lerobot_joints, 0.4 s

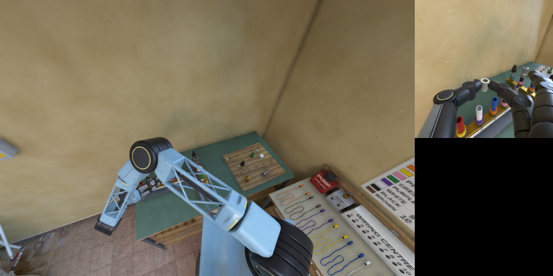R joints -56 74 37 92 -109 110 -114, 413 633 299, 97 -18 -18, -19 -98 -3, 11, tips 0 -16 176, 30 100 173, 0 18 178, -30 100 174. Torso joints 732. Base. Head 3 47. Camera 19 208 1103, 68 4 -73, 5 -100 0
{"j1.pos": -56.4, "j2.pos": 74.2, "j3.pos": 37.4, "j4.pos": 92.1, "j5.pos": -109.3, "j6.pos": 110.0, "j7.pos": -113.6, "grip.pos": 7, "thumb_x.pos": 0.0, "thumb_y.pos": -15.9, "thumb_z.pos": 175.5, "index_x.pos": 30.3, "index_y.pos": 99.7, "index_z.pos": 173.4, "middle_x.pos": 0.0, "middle_y.pos": 18.3, "middle_z.pos": 177.9, "ring_x.pos": -30.3, "ring_y.pos": 100.2, "ring_z.pos": 173.6, "t1.pos": 731.9, "forward.pos": 0.0, "left.pos": 0.0, "turn_left.pos": 0.0, "pan.pos": 3.1, "tilt.pos": 47.0}

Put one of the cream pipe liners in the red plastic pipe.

{"j1.pos": -66.8, "j2.pos": 81.3, "j3.pos": 26.1, "j4.pos": 78.0, "j5.pos": -110.8, "j6.pos": 101.5, "j7.pos": -120.5, "grip.pos": 0, "thumb_x.pos": 0.0, "thumb_y.pos": -11.9, "thumb_z.pos": 174.3, "index_x.pos": 30.3, "index_y.pos": 99.7, "index_z.pos": 173.4, "middle_x.pos": 0.0, "middle_y.pos": 11.2, "middle_z.pos": 175.6, "ring_x.pos": -30.3, "ring_y.pos": 100.9, "ring_z.pos": 173.1, "t1.pos": 731.7, "forward.pos": 0.0, "left.pos": 0.0, "turn_left.pos": 0.0, "pan.pos": 3.1, "tilt.pos": 47.0}
